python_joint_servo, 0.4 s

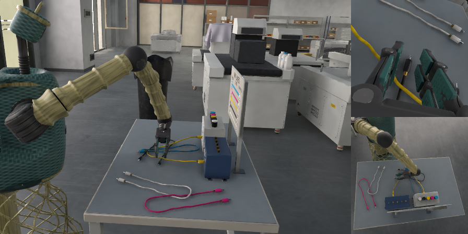R joints 121 -12 27 90 133 92 169, 664 -60 55, -30 -79 -53, -93 36 0, 32. Torso joints 586. Base. Camera 265 -1497 726, 30 91 -30, 95 -30 3
arm.servo_j([2.115, -0.207, 0.472, 1.569, 2.324, 1.611, 2.944])
arm.gripper.move(0.032)
torso.move(0.586)
base.move(0.000, 0.000, 0.000)

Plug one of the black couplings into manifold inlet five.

arm.servo_j([2.104, -0.203, 0.467, 1.556, 2.344, 1.618, 2.958])
arm.gripper.move(0.023)
